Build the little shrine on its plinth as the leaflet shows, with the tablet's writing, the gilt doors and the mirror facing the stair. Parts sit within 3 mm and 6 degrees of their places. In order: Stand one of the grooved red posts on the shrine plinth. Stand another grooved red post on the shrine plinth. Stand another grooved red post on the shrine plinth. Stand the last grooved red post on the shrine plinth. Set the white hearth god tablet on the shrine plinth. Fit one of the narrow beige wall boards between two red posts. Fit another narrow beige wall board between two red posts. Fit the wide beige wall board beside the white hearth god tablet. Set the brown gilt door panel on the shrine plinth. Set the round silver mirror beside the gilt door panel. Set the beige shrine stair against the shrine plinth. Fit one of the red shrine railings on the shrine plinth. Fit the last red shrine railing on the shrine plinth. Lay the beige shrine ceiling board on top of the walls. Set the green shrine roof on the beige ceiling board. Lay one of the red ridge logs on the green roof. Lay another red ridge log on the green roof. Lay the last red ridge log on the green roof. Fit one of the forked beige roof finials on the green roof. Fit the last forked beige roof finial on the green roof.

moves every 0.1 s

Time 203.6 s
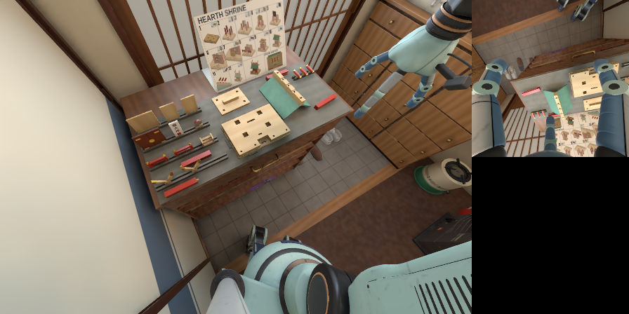C565 R590579331500600500405499530142t500418647i571541647m429541647e562505249

Rt500501500i499500500m501500500
R495503502501497500500t500512500i490494500m510494500
R488508504501493500500
R477515508502486499500t500511499i491495499m509495499
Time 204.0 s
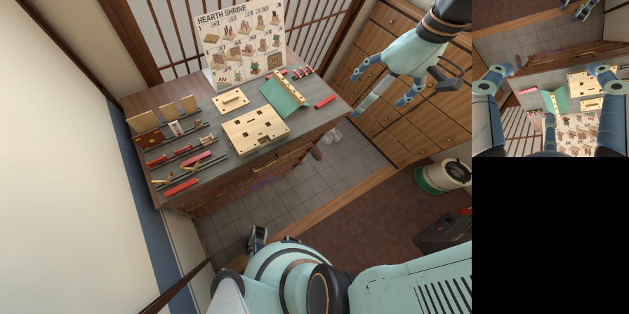C565 R586582332500600501403499522126t500429647i561535647m439535647e561505249

R466522513504479499500t500507499i491495499m509495499
R459526515505475499500t500506500i490495500m510495500
R456528515505473498500t500505500i490494500m510494500
R456529516505473498500t500505500i489494500m511494500
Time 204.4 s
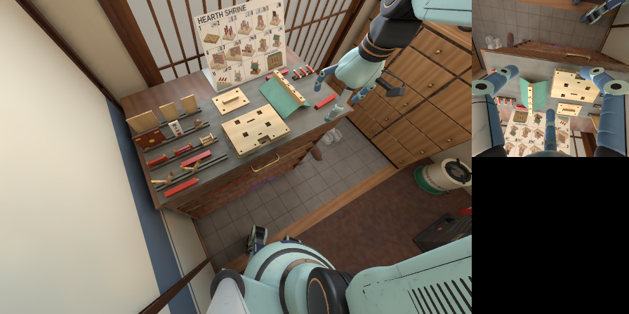C565 R568593339501600508401502484104t500437647i550529647m450529647e558505250

R457528516505474499500t500507500i490494500m510494500
R457528515505474499500t500508500i490494500m510494500
R457528515505473499500t500509500i490494500m510494500
R457529516506473498500t500509500i490494500m510494500
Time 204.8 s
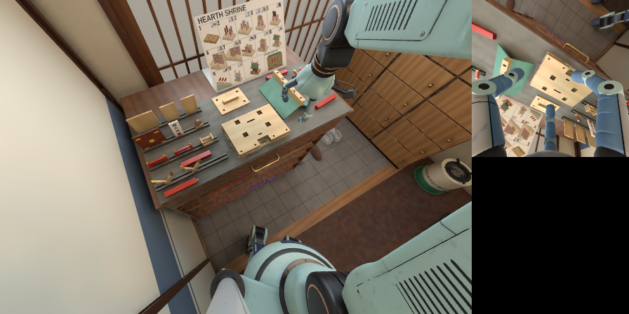C565 R549606346499599515415507447079t500446646i539522647m461522647e555507256

R456529516506473498500t500509500i490494500m510494500
R457528516506473499500t500510500i490494500m510494500
R457529516506473499500t500512500i490494500m510494500
R457529516506473498500t500512500i496497500m504497500
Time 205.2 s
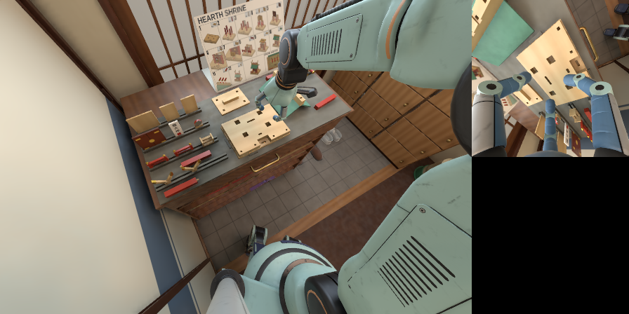C565 R530619353495597522443515419053t500459647i527516647m473516647e550511265

R458528515507474498500t500512500i495497500m505497500
R465523513506478499500t500509500i499500500m501500500
R476516509504484500500t500503499i492496498m508496498
R487509505503491500500t500505500i499499500m501499500
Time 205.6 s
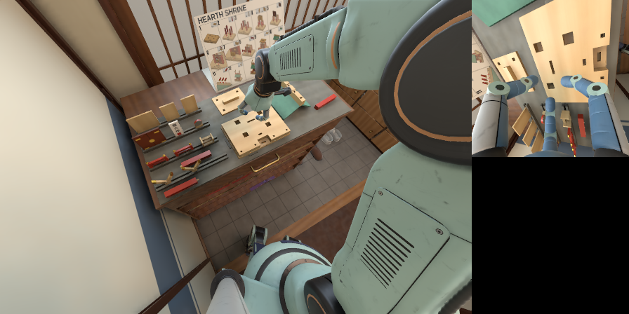C565 R516627358490596526470522407039t500469646i523513646m477513646e545516272

R495504502t500505499i493496498m507496498
Rt500511497i488493495m512493495
Rt500501500i498499500m502499500
Ri506503502m494503502
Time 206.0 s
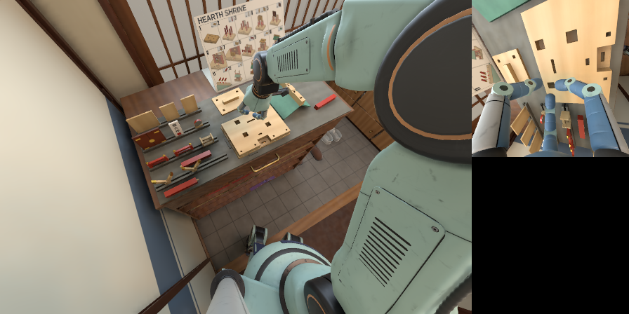C565 R516628358489596527471523407025t500476645i516509644m484509644e544517273

Rm491505503 B500499503
Rt500498501 B500498511
B499496523
B499493534
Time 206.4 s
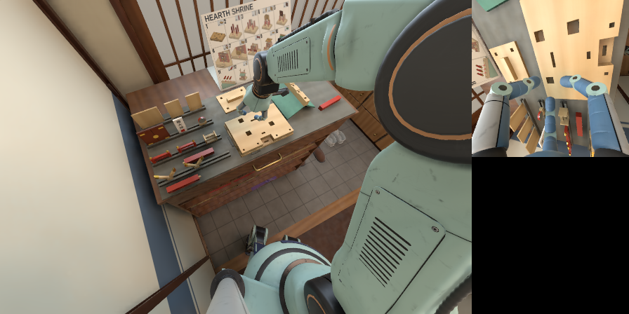C565 R516628358489596527471523407038t500473646i523513646m477513646e544517273

B499491544
B498489552
B498488561
B498486568
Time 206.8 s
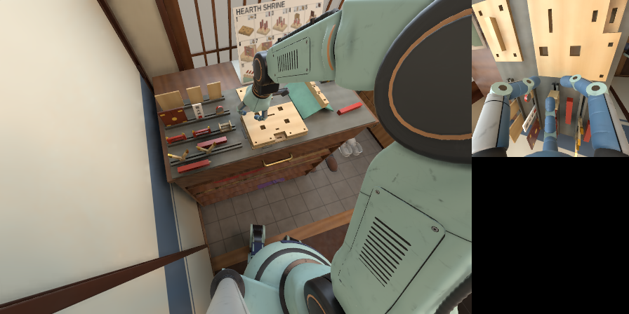C565 R516628358489596527471523407038t500473647i524513647m476513646e544517273

B498485573
B498485575
B499484578
B499484577
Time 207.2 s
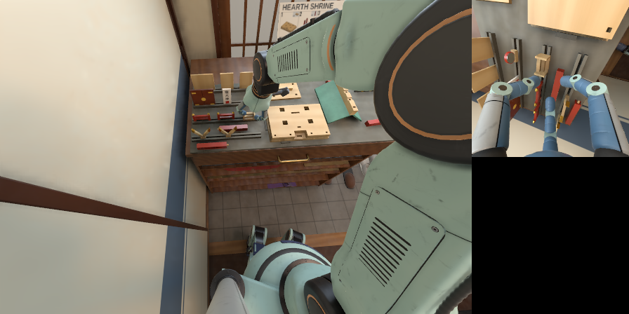C565 R516628358489596527471523407038t500473647i524513647m476513646e545517274

B498485576
B498486573
R499500500 B498486568
B498487561
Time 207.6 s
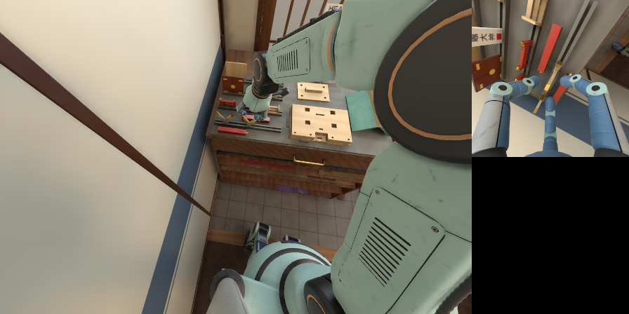C565 R516628358489596527471523407038t500473647i524513647m476513646e545517274

B499489554
B499491544
B499493534
B499496524
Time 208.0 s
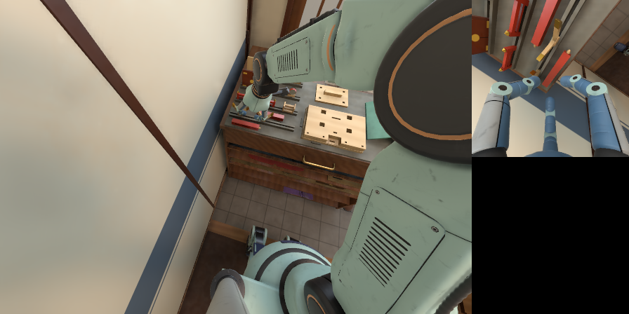C565 R515628358489596527471523407038t500473647i524513647m476513646e544517273

B500498512
hold
hold
hold
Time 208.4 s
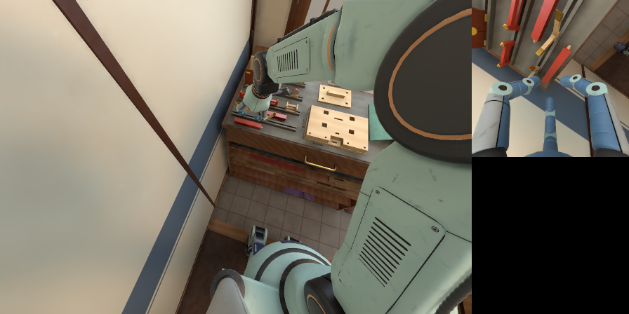C565 R516628358489596527471523407038t500473647i524513647m476513646e544517273

hold
R501507500
R502515500
R503524499
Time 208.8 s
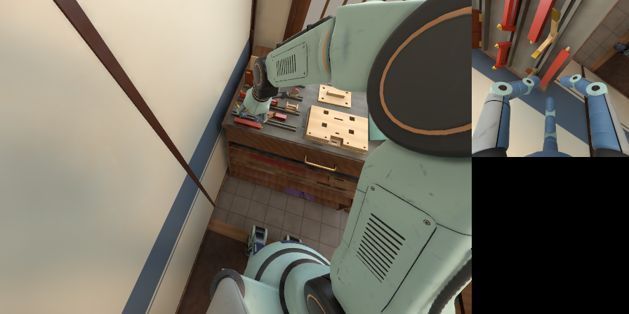C565 R516632358489596527471523407038t500473647i524513647m476513646e544518275

R503530498
R503527498
R502518500
R501510500
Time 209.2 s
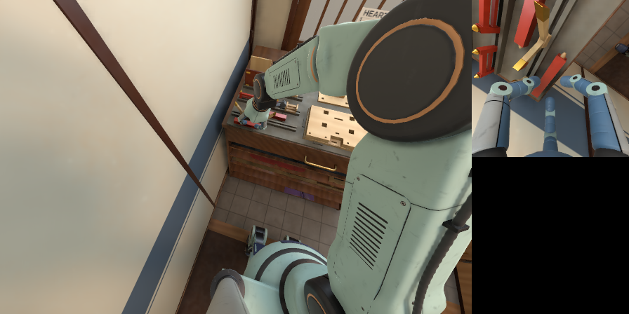C565 R517643357489596527471523407038t500473647i524513647m476513646e543522280

hold
hold
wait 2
R499502500500501500500
R497504501
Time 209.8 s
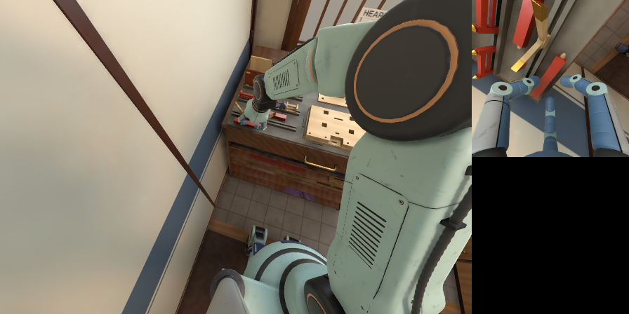C565 R517643357489596527470523407038t500473647i524513647m476513646e543522280

R497508502
R498512503
R499513504
R499512504
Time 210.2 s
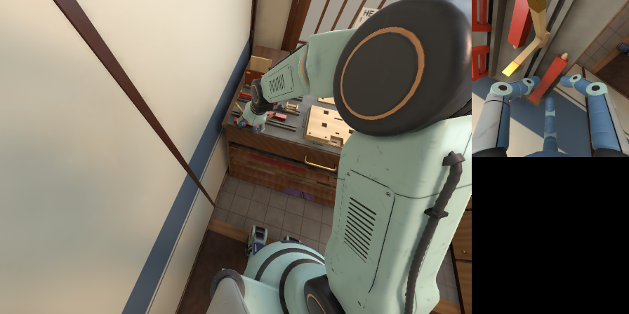C565 R516648359489596527470523408038t500473647i524513647m476513646e542525283

R499510503
R499508501
R499505498
R498502494
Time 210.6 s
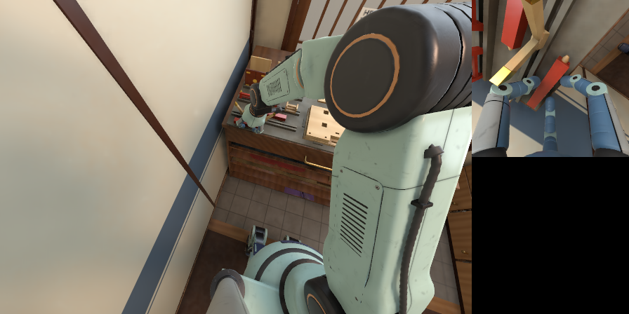C565 R516651359489596527470523408038t500473647i524513647m476513646e541527285

R498500493
R498500493
R499500496498500500500
R499501499497500501500
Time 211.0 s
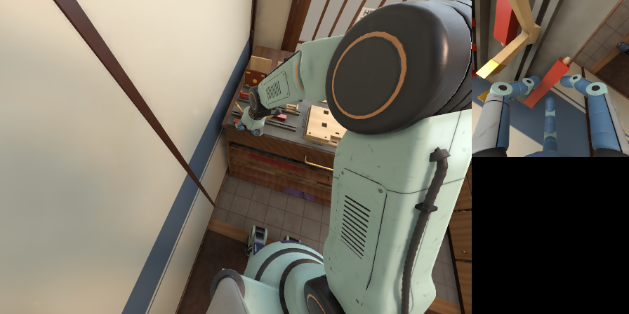C565 R515651356489596527470522407038t500473647i524513647m476513646e541526284

R500501501496500501500
R501500502496500501500
R501500501496500502500
R500500501496500502500
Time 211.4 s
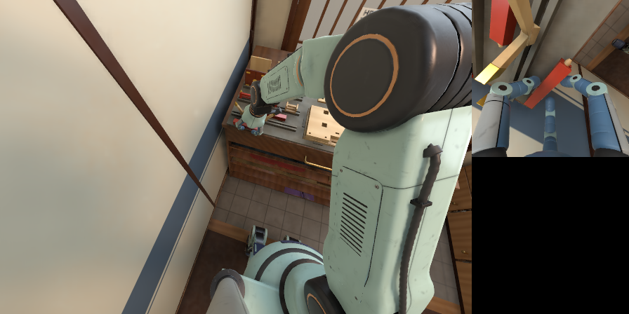C565 R515652357487597521469516406038t500473647i524513647m476513646e541528286

R500500501496500501500
R500501501496500501500
R500501501496500502500
R500501501496500502500
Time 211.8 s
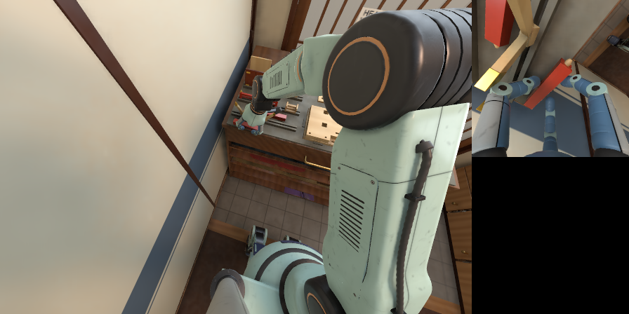C565 R515652357485598515469510405038t500473647i524513647m476513646e542529287

R501500501496500501500
R501500501496500501500
hold
hold
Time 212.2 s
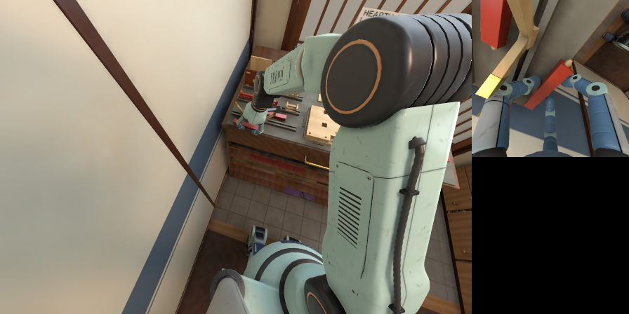C565 R515652357484598510469505405038t500473647i524513647m476513646e542531289

hold
Rt500505500i496498500m504498500
hold
Rt500505500i496498500
Rt500504500i496498500m504498500
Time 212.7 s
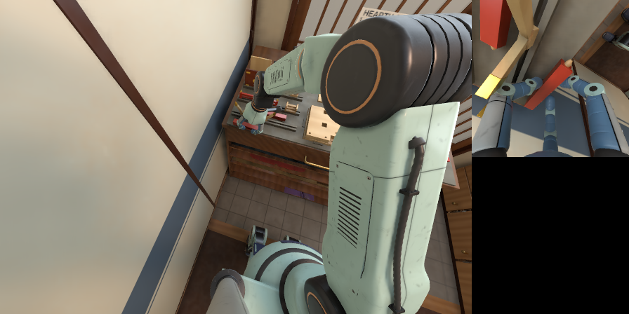C565 R515652357484598510469505405031t500477647i521512647m480512646e542531289

Rt500503499i496498499m503498499
Rt500507497i490494496m509495496
Rt500512494i486491492m514492492
Rt500512494
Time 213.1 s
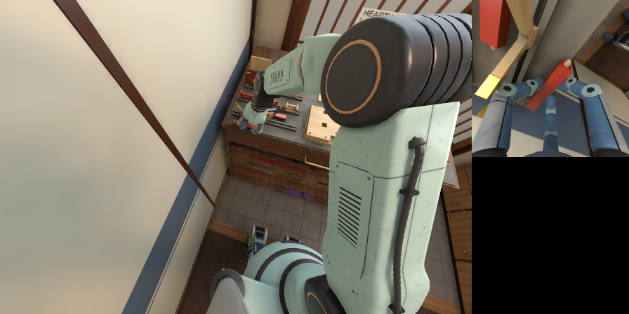C565 R515652357484598510469505405021t500479646i514511645m486510644e542531289

Rt500514494i490491494m509491495
Ri495490496m504491498
Rm502491498
Ri497489497m502490498
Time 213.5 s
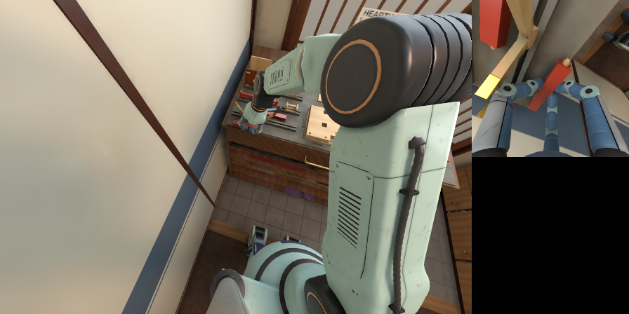C565 R515652357484598510469505405017t500479646i510510643m490510643e542531289

hold
R500497499499500500500t500513495i499489498m500490498
R501491498
R503481496t500512495i502491498m498491499
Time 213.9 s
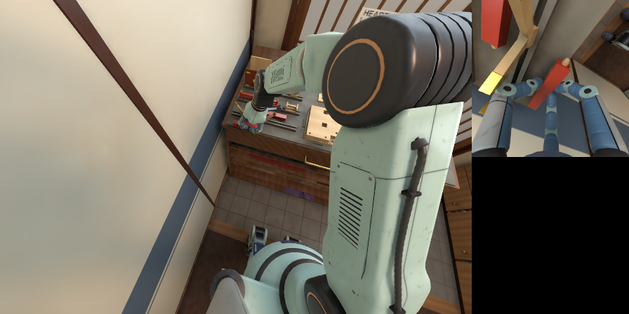C565 R515650357484598509469504405017t500478647i510509644m489509644e543530288

R507468495499499498500t500512495i504492499m496493500
R515461498497496495500t500510496i505494500m495494500
R524461504494493490500i505495500m495495500
R532462509492492486500
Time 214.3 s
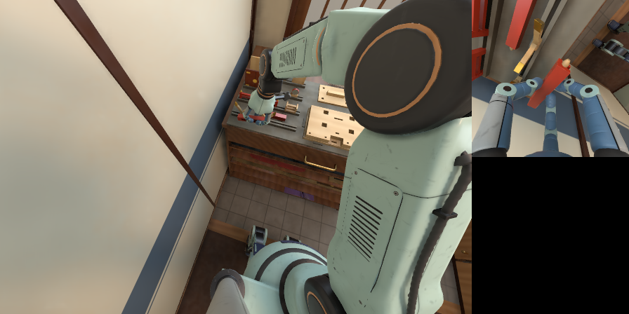C565 R522635356491599505475502403020t500478647i513509645m487509645e545524283

R537465511491492483500i502493499m499494499
R540469511490492481500t500515493i499492498m502492498
R543473511490493478500t500516492i497490497m503491497
R544479512490494476500t500514494
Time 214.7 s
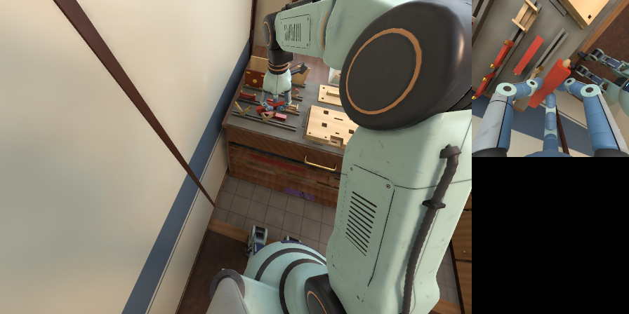C565 R539621360518598492485494401020t500479646i514509645m487509645e545527286

R546485512491495473500
R547494512492496471500m502490497
R547504512493498471500
R546511512494500471500i499491497m501491497
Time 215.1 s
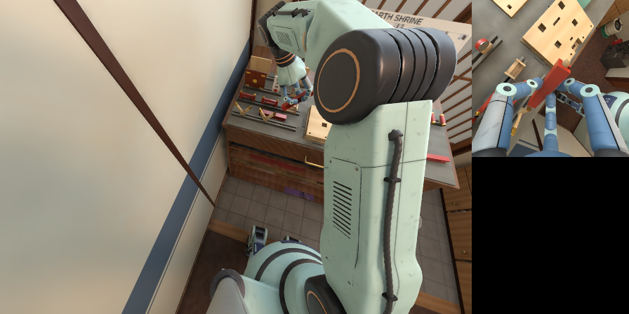C565 R558617364550585483487488402020t500478647i514509645m487509645e543538295

R546513512495501469500
R544513512497502469500
R543512512498503470500
R544513511499503470500
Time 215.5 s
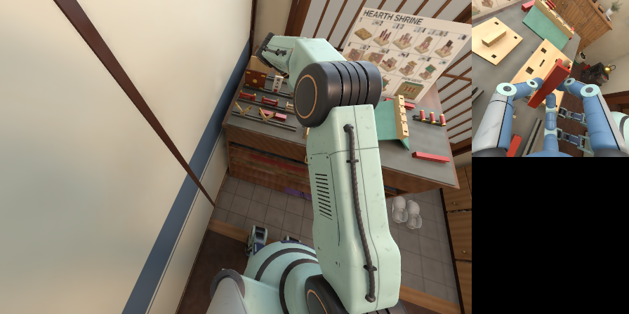C565 R581621370583550476478490403020t500478647i514509645m487509644e543556306

R542513511500504471500t500515493i498490497
R534513509501504476500m501490497
R521513505501502485500
R510510502500500492500i498489497m502490497
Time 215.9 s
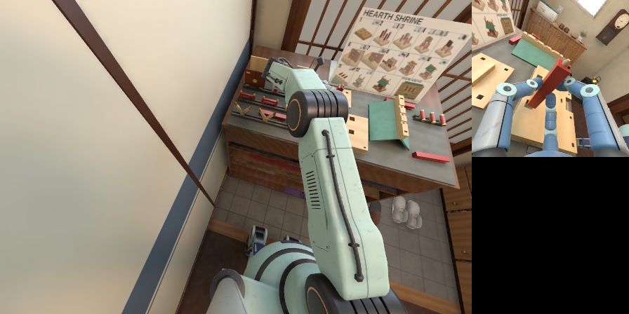C565 R596626373593521471470499405020t500478646i514509645m487509644e546577312

R504505501500500496500
hold
R500501500
hold
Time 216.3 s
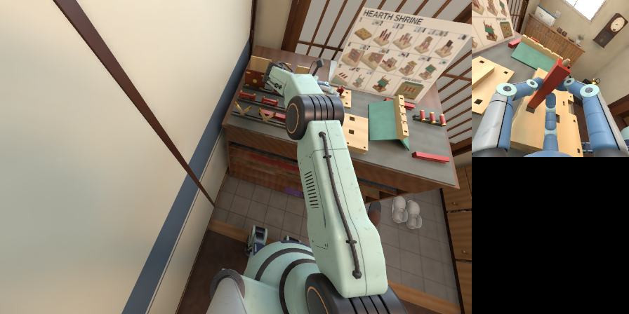C565 R597627373594518470470500405020t500478646i514509645m487509644e546580313

Ri498490497m501491498
hold
hold
R500501499500499502500
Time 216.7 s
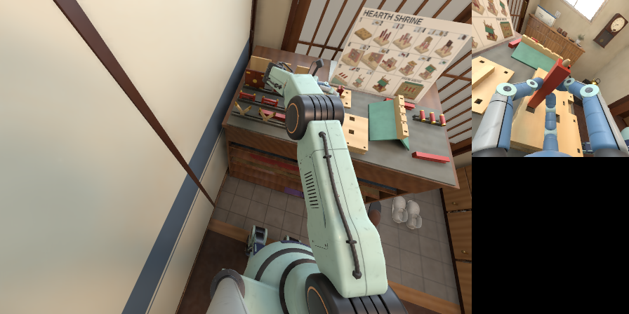C565 R597627373594518471470500405020t500478646i514509645m486509645e546579313

R501502498501499503500t500514494i499491498m501491498
R501502498502498504500
R501502499501498504500m500492498
R501502498501498504500t500513494i500492498
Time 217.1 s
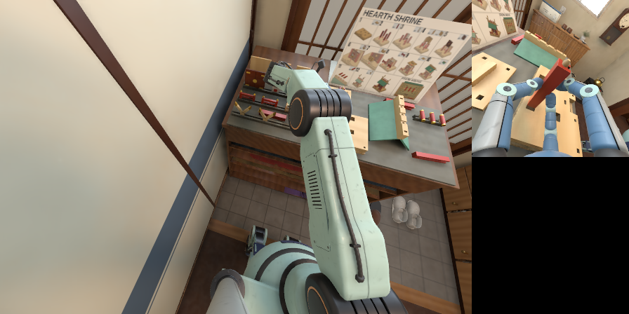C565 R597628373593524474473500404020t500478646i514509645m486509645e546574312

R501503498501499504500
R500504499t500512495m500493499
R500506500
R500509501
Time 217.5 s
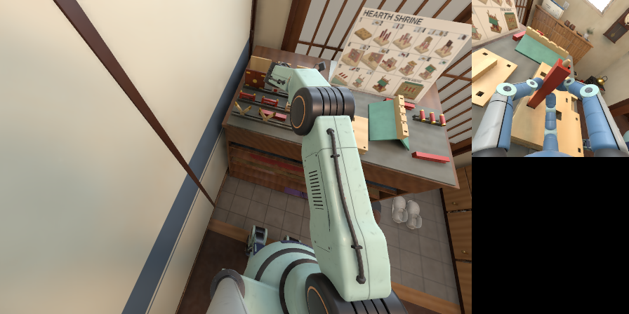C565 R597631372593527474473500404020t500478646i514509645m486509645e547572311

R500511500i500493498m500493498
R500511500
R500509500
R500506500
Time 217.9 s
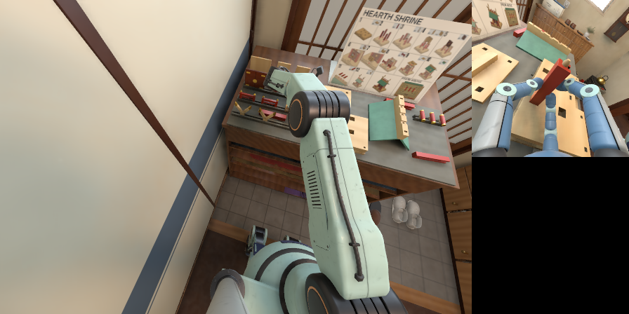C565 R597635372593527474473500404020t500478646i514509645m486509645e547576312

hold
Rt500513494i498491497m501492498
Rt500514494m501491498
Rt500511495i498495498m502495498
Rt500504499i499498500m500498500
Rt500499500i501501500m499501500
Rt500497500i503502500m496501500
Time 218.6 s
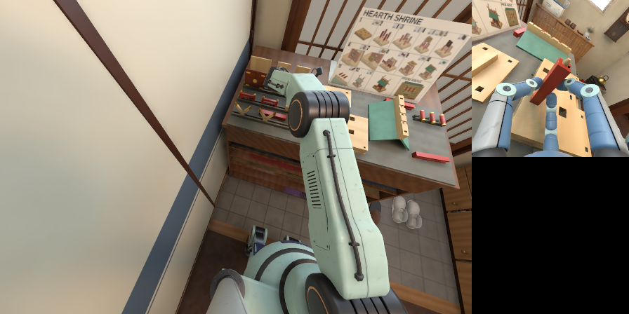C565 R597635372593527474473500404022t500477647i515510645m487510645e547576312

Rt500495500i505503500m494502500
Rt500491499i510505500m488505501
Rt500494500i509504501m489505502
Rt500497500m493503502
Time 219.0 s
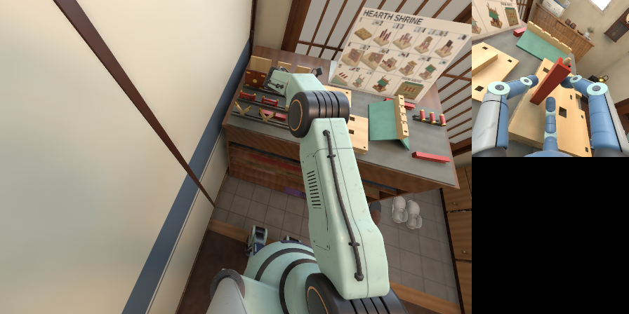C565 R597635372593527474473500404042t500469646i524514646m476514646e547576312

hold
R500499501t500501500
Rm499500500
hold
R499499500
